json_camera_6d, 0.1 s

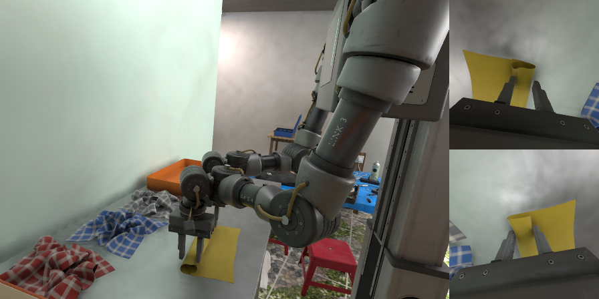R -55 249 827, -8 97 22, 98 12 -18, 37. L -92 285 648, -8 97 22, -98 -12 17, 36. Base. Camera 452, 8 -97 -21
{"right": {"position": [-0.055, 0.249, 0.827], "rotation": [0.199, -0.196, 0.960, 0.977, 0.118, -0.178], "gripper": 0.037}, "left": {"position": [-0.092, 0.285, 0.648], "rotation": [-0.195, 0.199, -0.960, -0.978, -0.117, 0.174], "gripper": 0.036}, "base": [0.000, 0.000, 0.000]}

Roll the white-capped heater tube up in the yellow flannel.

{"right": {"position": [-0.055, 0.249, 0.827], "rotation": [0.199, -0.196, 0.960, 0.977, 0.119, -0.178], "gripper": 0.034}, "left": {"position": [-0.092, 0.284, 0.649], "rotation": [-0.195, 0.198, -0.960, -0.978, -0.118, 0.174], "gripper": 0.034}, "base": [0.000, 0.000, 0.000]}
